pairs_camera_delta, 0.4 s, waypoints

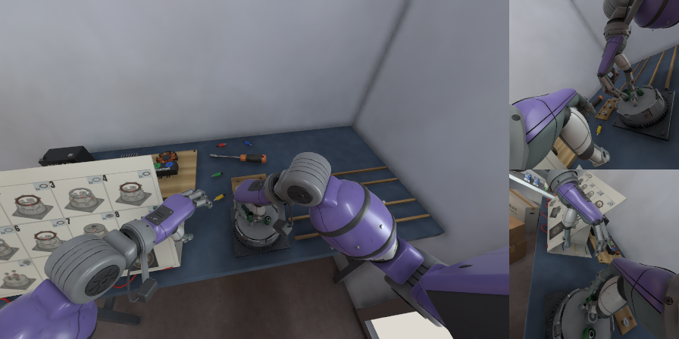R -11 118 484, 0 67 74, -86 -37 34, 12, tips 14 34 124, 24 59 126, 6 62 125, -10 43 56. L -140 125 465, 18 37 91, -44 86 -26, 70, tips 15 -4 125, 21 -89 125, 4 -89 125, -12 -90 122. Base. Camera 539, 0 -68 -74

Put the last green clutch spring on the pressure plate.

R: position x=+0 y=+5 z=+3 rotation rx=-0.2 ry=+0.0 rz=-0.1 grip=-12 thumb thumb_x=+0 thumb_y=+8 thumb_z=-2 index index_x=+0 index_y=-3 index_z=-1 middle middle_x=+0 middle_y=-4 middle_z=-1 ring ring_x=+0 ring_y=+0 ring_z=+1 | L: position x=+0 y=+0 z=+0 grip=+1 thumb thumb_x=+0 thumb_y=-1 thumb_z=+0 index index_x=+0 index_y=+0 index_z=+0 middle middle_x=+0 middle_y=-1 middle_z=+0 ring ring_x=+0 ring_y=+0 ring_z=+0 | base forward=+0 left=+0 turn_left=+0.0
